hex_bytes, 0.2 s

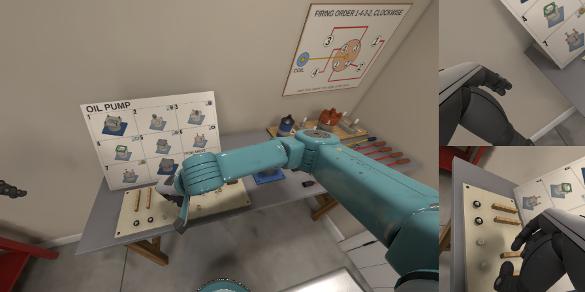R -130 429 197, 0 100 0, -89 0 46, 11, tips 18 29 106, 18 65 108, 6 44 74. L -473 330 116, 0 100 0, 25 0 -97, 96, tips 15 12 123, 21 -106 124, 4 -106 125. Base. Head -14 44. Camera 481, 0 70 71, 100 0 0

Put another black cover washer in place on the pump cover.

9E59A88678137F07E9E2A800800800800800800800800800800800800800800800000800800800800800800800800800800800800800800
